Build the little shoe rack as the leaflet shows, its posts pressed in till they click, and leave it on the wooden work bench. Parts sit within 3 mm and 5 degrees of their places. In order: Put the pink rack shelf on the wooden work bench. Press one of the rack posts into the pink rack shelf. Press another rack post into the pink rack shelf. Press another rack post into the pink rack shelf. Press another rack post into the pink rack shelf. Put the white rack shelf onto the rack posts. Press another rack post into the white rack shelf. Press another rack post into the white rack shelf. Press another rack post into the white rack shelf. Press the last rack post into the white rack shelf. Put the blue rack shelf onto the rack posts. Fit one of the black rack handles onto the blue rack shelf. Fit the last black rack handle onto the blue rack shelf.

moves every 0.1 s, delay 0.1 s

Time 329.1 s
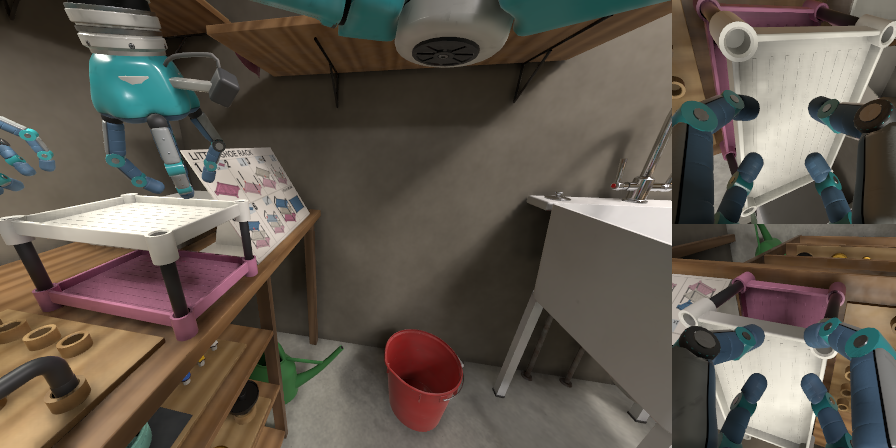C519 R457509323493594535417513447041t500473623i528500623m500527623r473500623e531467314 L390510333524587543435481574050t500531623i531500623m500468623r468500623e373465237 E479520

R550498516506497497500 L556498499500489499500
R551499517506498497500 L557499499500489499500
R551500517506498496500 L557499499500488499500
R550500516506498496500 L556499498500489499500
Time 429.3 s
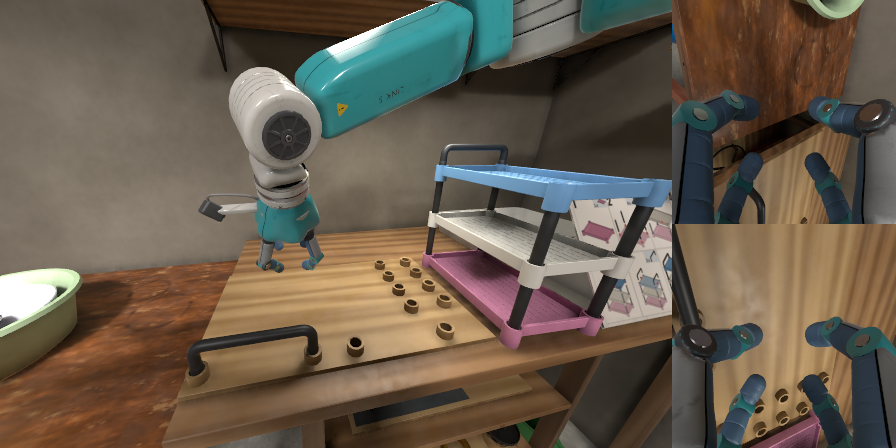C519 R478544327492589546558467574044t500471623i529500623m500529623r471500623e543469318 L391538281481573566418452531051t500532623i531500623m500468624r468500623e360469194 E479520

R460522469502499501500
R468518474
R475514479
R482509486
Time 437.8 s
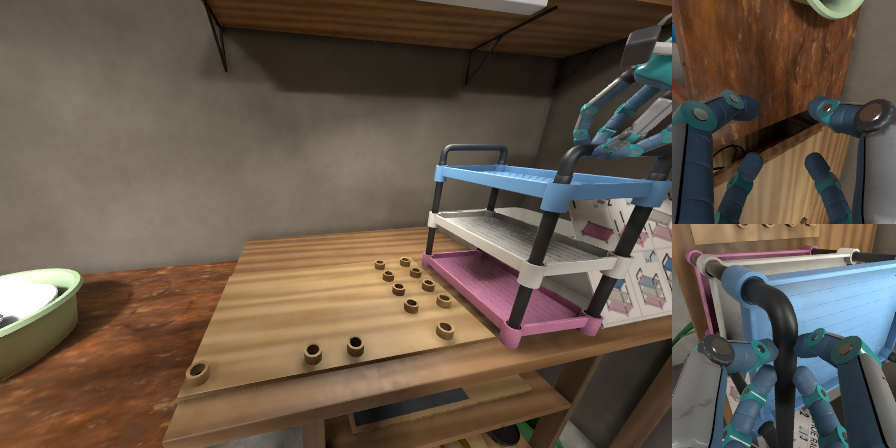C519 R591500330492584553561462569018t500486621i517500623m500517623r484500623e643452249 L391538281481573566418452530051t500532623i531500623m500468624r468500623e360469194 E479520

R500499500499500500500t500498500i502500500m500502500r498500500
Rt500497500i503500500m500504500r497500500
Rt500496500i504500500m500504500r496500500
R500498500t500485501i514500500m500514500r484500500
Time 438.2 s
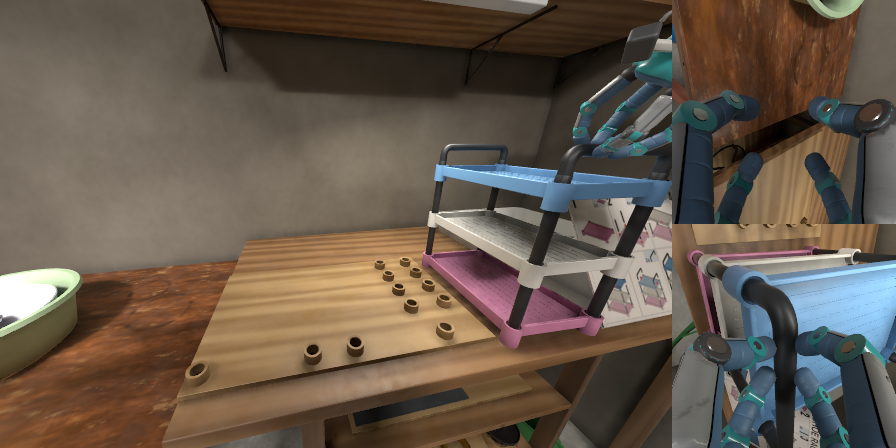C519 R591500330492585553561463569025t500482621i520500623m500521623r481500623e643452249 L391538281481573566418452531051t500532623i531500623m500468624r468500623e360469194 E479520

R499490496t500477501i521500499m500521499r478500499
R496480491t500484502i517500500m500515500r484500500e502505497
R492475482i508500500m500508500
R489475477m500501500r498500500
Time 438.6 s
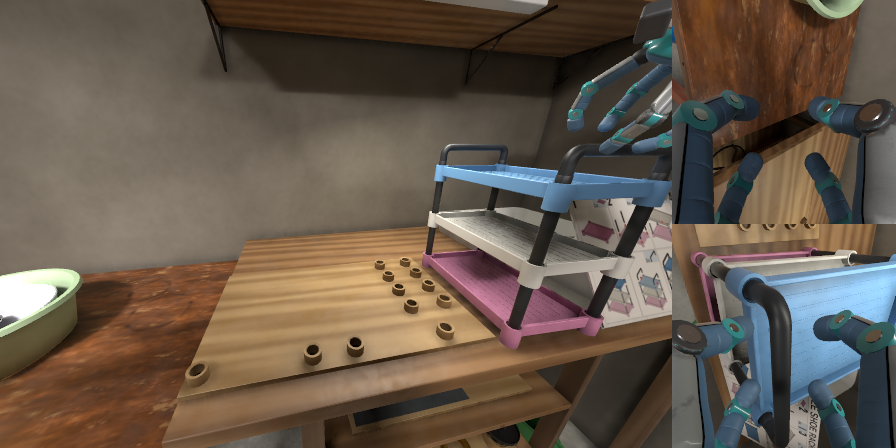C519 R589493326492585553561462569061t500463623i538500623m500537623r463500623e644454248 L391538281481573566418452530051t500532623i531500623m500468624r468500623e360469194 E479520

R491483481
R494491489
R498494493500500501500e498493492
R498494494e494479485
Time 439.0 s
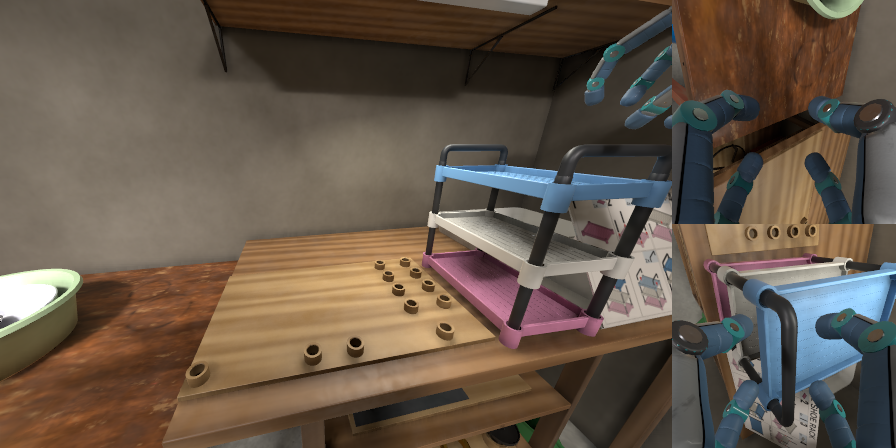C519 R586488321492585553562463569061t500463624i537500623m500537623r463500623e644453245 L391538281481573566418452531051t500532623i531500623m500468624r468500623e360469194 E479520

R497495494e490470483
R497497496e492479490
Re497492496
R500499501
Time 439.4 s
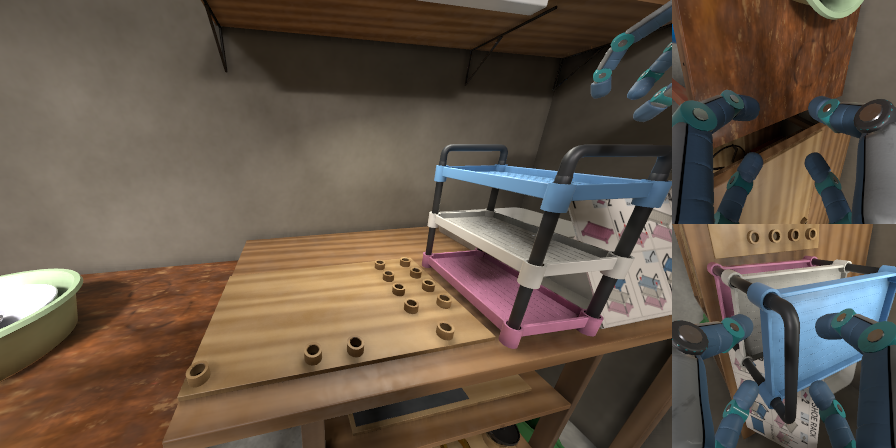C519 R585487319492585553562463569061t500463624i537500623m500537623r463500623e641445241 L391538281481573566418452530051t500532623i531500623m500468624r468500623e360469194 E479520

R500499500
hold
hold
hold
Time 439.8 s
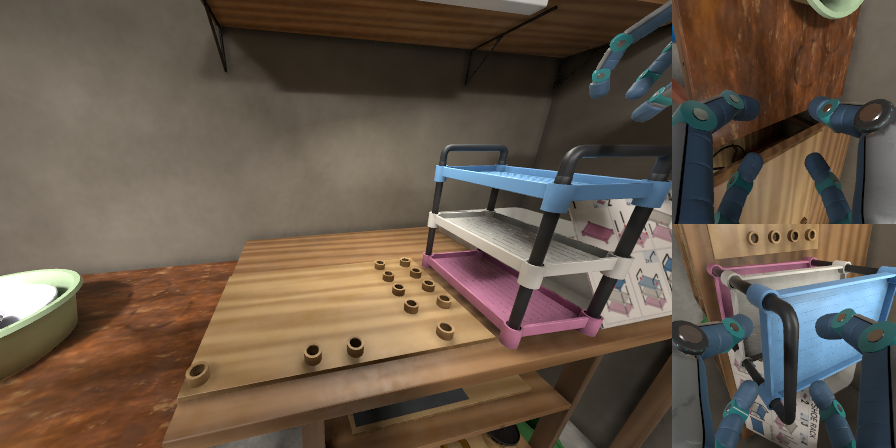C519 R585488319492585553562463569061t500463624i537500623m500537623r463500623e641445241 L391538281481573566418452531051t500532623i531500623m500468624r468500623e360469194 E479520

hold
hold
hold
hold
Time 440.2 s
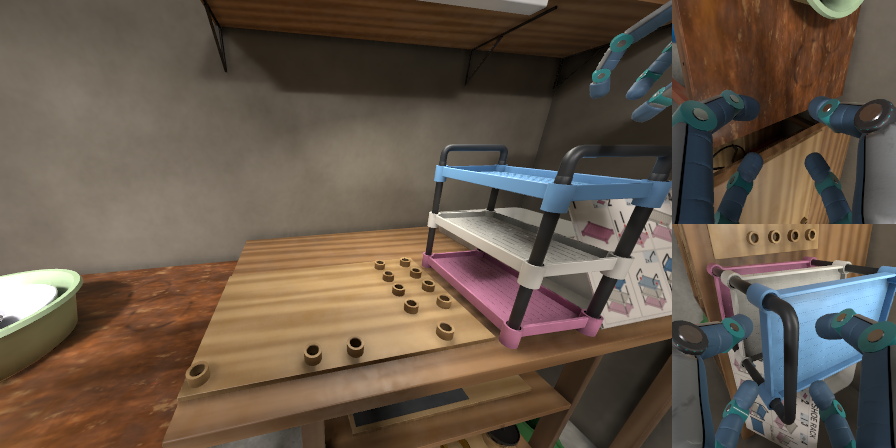C519 R585488319492585553562463569061t500463624i537500623m500537623r463500623e641445241 L391538281481573566418452531051t500532623i531500623m500468624r468500623e360469194 E479520

hold
hold
hold
hold
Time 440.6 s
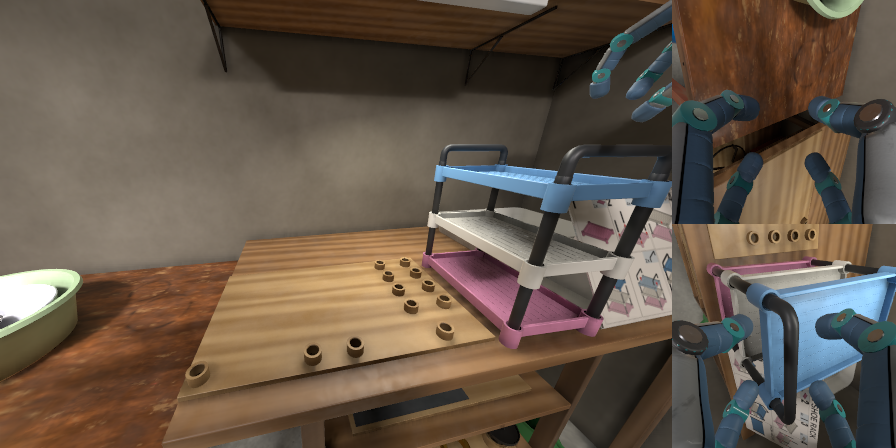C519 R585488319492585553562463569061t500463624i537500623m500537623r463500623e641445241 L391538281481573566418452531051t500532623i531500623m500468624r468500623e360469194 E479520

hold
hold
hold
hold
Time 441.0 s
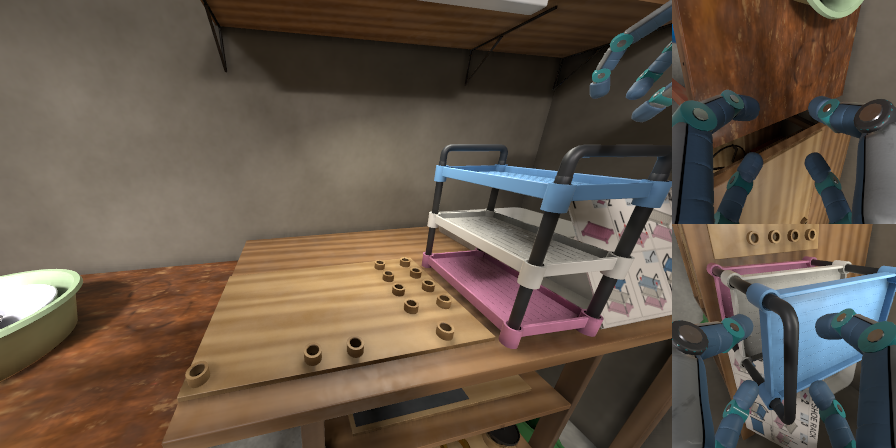C519 R585488319492585553562463569061t500463624i537500623m500537623r463500623e641445241 L391538281481573566418452531051t500532623i531500623m500468624r468500623e360469194 E479520

done
